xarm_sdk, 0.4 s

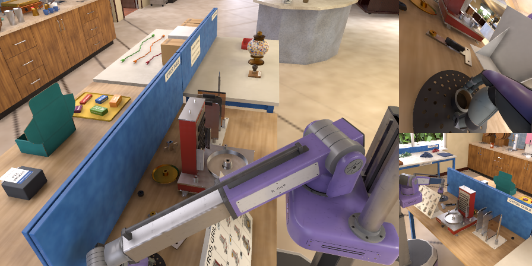R 622 259 21, 0 0 -100, -70 -71 0, 52, tips 15 13 122, 23 81 123, 7 80 123, -8 31 78, -18 32 71. Base. Camera 288 708 1021, 19 -79 -59, -97 -23 -1
arm.set_servo_cartesian([622.2, 259.1, 21.0, 179.9, 0.0, -44.7])
arm.set_gripper_position(476)
arm.move_thumb(15.3, 13.5, 122.1)
arm.move_index(23.5, 80.8, 123.0)
arm.move_middle(6.6, 80.4, 122.8)
arm.move_ring(-8.5, 31.4, 78.2)
arm.move_little(-18.3, 32.3, 70.5)
base.move(0.0, 0.0, 0.0)

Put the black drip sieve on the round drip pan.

arm.set_gripper_position(298)
arm.move_thumb(15.4, 21.7, 121.2)
arm.move_index(23.6, 74.6, 123.1)
arm.move_middle(6.6, 73.0, 122.5)
arm.move_ring(-8.5, 30.7, 76.4)
arm.move_little(-17.7, 32.5, 69.7)
base.move(0.0, -0.1, 0.0)
